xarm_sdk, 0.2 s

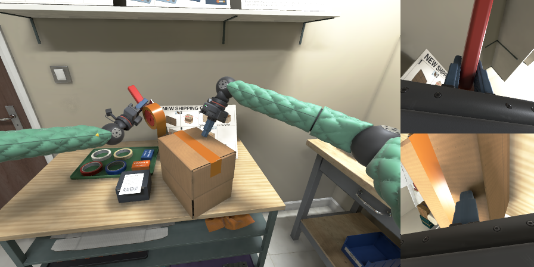R 848 -4 233, -29 41 -86, 48 -71 -50, 0. L 976 276 325, 83 -42 36, -53 -41 74, 22. Base. Camera 156 5 572, 90 1 -44, 2 -100 0
right.set_servo_cartesian([847.7, -4.1, 232.6, -149.7, 0.3, 34.3])
right.set_gripper_position(0)
left.set_servo_cartesian([976.1, 276.0, 325.4, 63.7, -34.5, 78.8])
left.set_gripper_position(168)
base.move(0.0, 0.0, 0.0)

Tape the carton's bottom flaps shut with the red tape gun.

right.set_servo_cartesian([848.1, -3.8, 228.1, -150.0, 0.4, 34.2])
left.set_servo_cartesian([951.1, 332.4, 310.3, 65.9, -26.8, 85.3])
left.set_gripper_position(1)
base.move(0.0, 0.1, 0.0)
